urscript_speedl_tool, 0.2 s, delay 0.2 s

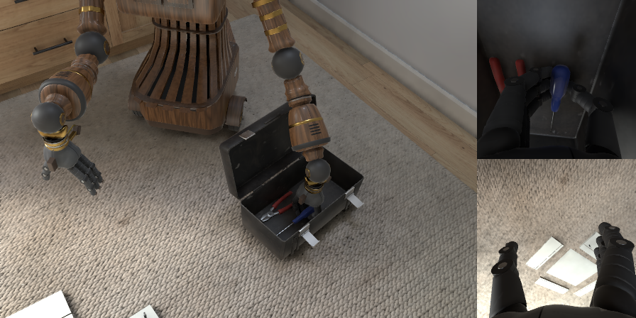R -446 1052 873, 0 100 0, 98 0 -20, 126, tips 0 -75 145, 23 74 147, 0 74 147, -23 74 147. L 255 1383 1014, -4 100 5, 66 6 -75, 20, tips 0 23 145, 23 -13 146, 0 -15 146, -23 -13 146. Camera 1416, 1 74 67, 100 -1 0

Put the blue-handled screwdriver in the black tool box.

speedl(in_tool([0.000, 0.000, 0.000, 0.00, 0.00, 0.00]), a=5) # right
rq_move(0) # right
set_thumb([0.000, 0.000, 0.000]) # right
set_index([0.000, 0.000, 0.000]) # right
set_middle([0.000, 0.000, 0.000]) # right
set_ring([0.000, 0.000, 0.000]) # right
speedl(in_tool([0.000, 0.000, 0.000, 0.00, 0.00, 0.00]), a=5) # left
rq_move(185) # left
set_thumb([0.000, 0.027, 0.001]) # left
set_index([0.000, -0.037, 0.001]) # left
set_middle([0.000, -0.033, 0.001]) # left
set_ring([0.000, -0.037, 0.001]) # left
